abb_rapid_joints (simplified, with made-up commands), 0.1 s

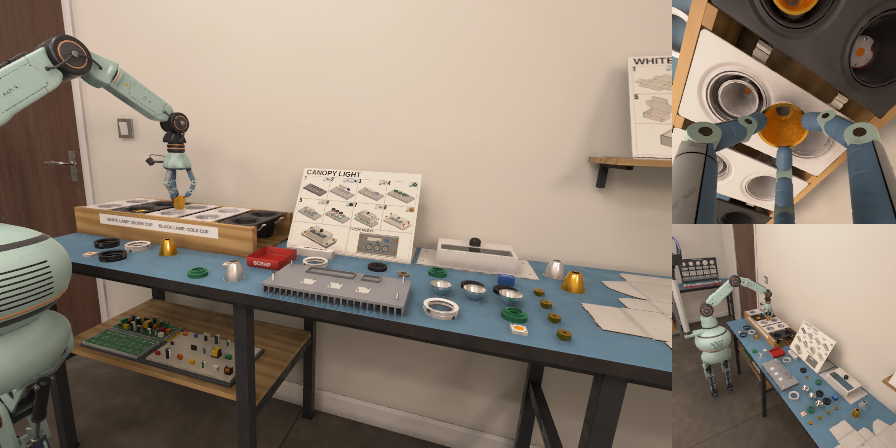R joints 99 46 77 9 59 -16, -107 -600 957, 0 0 -100, 5 -100 0, 40, tips 0 -28 146, 24 15 146, -23 14 146. Torso joints 273. Base. Camera -1077 423 1150, 32 -92 -22, -94 -33 3
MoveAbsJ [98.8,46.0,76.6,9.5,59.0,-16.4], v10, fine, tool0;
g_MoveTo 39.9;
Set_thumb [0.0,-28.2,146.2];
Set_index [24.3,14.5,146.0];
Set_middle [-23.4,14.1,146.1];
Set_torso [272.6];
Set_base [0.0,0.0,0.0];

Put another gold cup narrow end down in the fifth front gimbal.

MoveAbsJ [98.8,46.2,76.5,9.5,59.0,-16.4], v10, fine, tool0;
g_MoveTo 25.2;
Set_thumb [0.0,-20.8,144.4];
Set_index [15.7,9.5,143.3];
Set_middle [-15.5,9.3,143.6];
Set_base [-0.2,0.0,0.0];
